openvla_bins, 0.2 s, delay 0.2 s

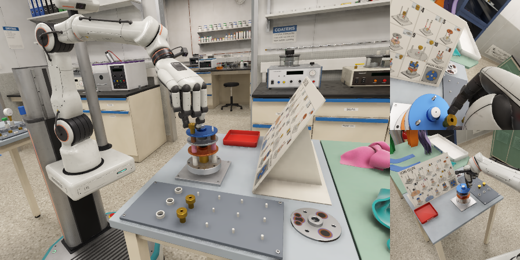R -10 -22 671, 7 94 33, 66 20 -72, 5, tips 15 48 176, 27 85 179, 10 63 99, -14 58 89, -31 58 79. Base. Camera 373, -7 -94 -33

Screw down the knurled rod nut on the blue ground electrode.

128 128 128 128 128 128 17 125 116 130 126 140 130 128 128 128 128 128 128 128 128 128 128 128 128
